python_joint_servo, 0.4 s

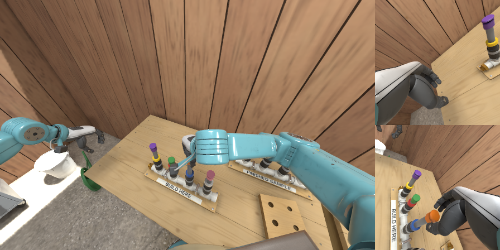R joints 61 28 -71 134 31 -108 78, 377 -67 293, 1 0 -100, 99 10 1, 42, tips 15 18 124, 21 75 125, 4 76 125. L joints 58 62 -59 95 73 -53 2, 530 324 257, 1 0 -100, -89 46 -1, 36, tips 15 -21 125, 21 -72 126, 4 -73 126. Torso joints 398. Base. Camera 122 -14 701, 72 -13 -68, -17 -98 0
right.servo_j([1.066, 0.483, -1.237, 2.347, 0.534, -1.888, 1.367])
right.gripper.move(0.042)
right.move_thumb(0.015, 0.018, 0.124)
right.move_index(0.021, 0.075, 0.125)
right.move_middle(0.004, 0.076, 0.125)
left.servo_j([1.017, 1.085, -1.026, 1.666, 1.273, -0.921, 0.026])
left.gripper.move(0.036)
left.move_thumb(0.015, -0.021, 0.125)
left.move_index(0.021, -0.072, 0.126)
left.move_middle(0.004, -0.073, 0.126)
torso.move(0.398)
base.move(0.000, 0.000, 0.000)

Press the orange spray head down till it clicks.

right.servo_j([1.151, 0.488, -1.241, 2.348, 0.632, -1.891, 1.406])
right.gripper.move(0.043)
right.move_thumb(0.015, 0.017, 0.124)
